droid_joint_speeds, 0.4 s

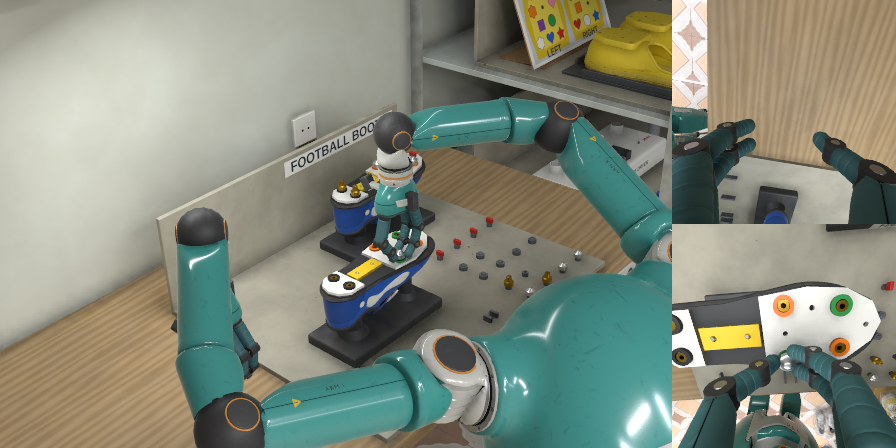R joints 146 36 -82 82 -63 94 -27, 473 54 170, 0 -1 -100, 25 -97 1, 8, tips 0 -12 145, 12 11 146, -12 16 146. L joints 141 123 -83 114 -68 112 49, 350 458 176, 0 -1 -100, 91 41 0, 62, tips 0 40 145, 12 -39 146, -12 -39 147. Torso joints 334. Base. Camera -741 850 1076, 76 -42 -50, -51 -86 -5

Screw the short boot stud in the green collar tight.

[0.21, 0.01, -0.32, -0.02, 0.22, -0.18, 1.89, 1.00, 0.000, 0.000, 0.000, 0.000, 0.000, 0.000, 0.000, 0.000, 0.000, 0.00, 0.00, 0.01, -0.01, 0.00, 0.01, 0.00, 0.50, 0.000, 0.000, 0.000, 0.000, 0.000, 0.000, 0.000, 0.000, 0.000, -0.003, 0.000, 0.000, 0.000]
